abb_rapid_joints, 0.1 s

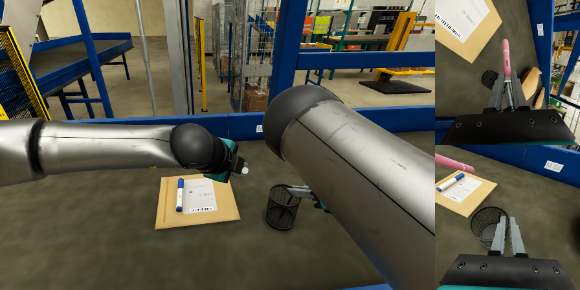R joints 98 -14 131 105 142 83 -134, 509 -262 92, 75 33 -58, 40 -92 0, 8. L joints 92 21 -100 100 -129 46 152, 505 -112 179, 55 -50 -67, 57 -36 74, 15. Torso joints 281. Camera 99 -9 503, 85 -9 -52, -11 -99 0
T_ROB_R: MoveAbsJ [98.1,-14.0,130.8,105.3,141.7,83.0,-134.5], vmax, fine, tool0;
T_ROB_R: g_MoveTo 8.0;
T_ROB_L: MoveAbsJ [91.6,20.9,-100.1,100.1,-128.7,45.6,152.4], vmax, fine, tool0;
T_ROB_L: g_MoveTo 14.7;
Set_torso [280.8];

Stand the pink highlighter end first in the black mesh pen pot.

T_ROB_R: g_MoveTo 0.0;
T_ROB_L: MoveAbsJ [89.3,20.1,-93.1,96.2,-114.2,41.8,156.6], vmax, fine, tool0;
T_ROB_L: g_MoveTo 0.0;
